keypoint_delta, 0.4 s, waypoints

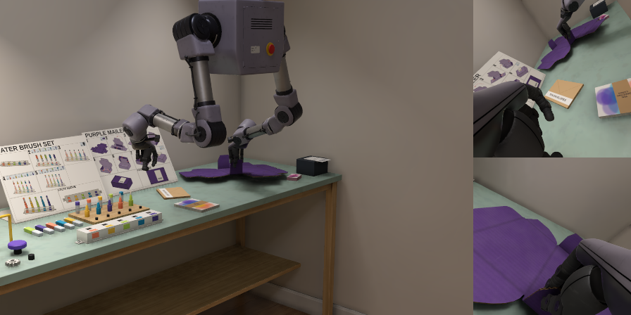R -11 618 2949, -3 100 7, -40 -7 92, 0, tips 15 39 124, 21 51 126, 5 50 125, -11 49 121, -28 48 108. L -334 520 2391, 1 100 9, -15 9 -99, 26, tips 15 -19 108, 23 -75 110, 5 -44 75, -11 -40 66, -27 -38 60. Base. Camera 693, 0 19 98, 100 0 0

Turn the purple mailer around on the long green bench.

R441500455499500499517500502t506539477i497470483m500489494r500497498l499499500 L500500500500500496501500505t500500500i500500500m500500500r500501500l500500500 B500500500
